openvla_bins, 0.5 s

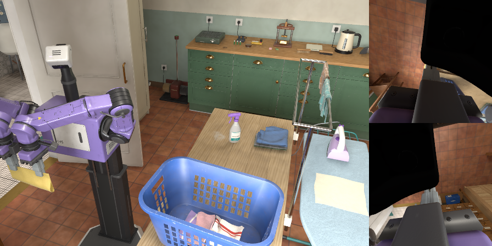R -675 173 1224, 1 85 53, -28 51 -81, 2. L -559 191 1194, 1 85 52, 29 -50 81, 2. Base. Camera 2032, -1 -85 -53

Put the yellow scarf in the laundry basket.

129 128 128 128 128 128 0 129 128 128 128 126 127 1 143 129 164
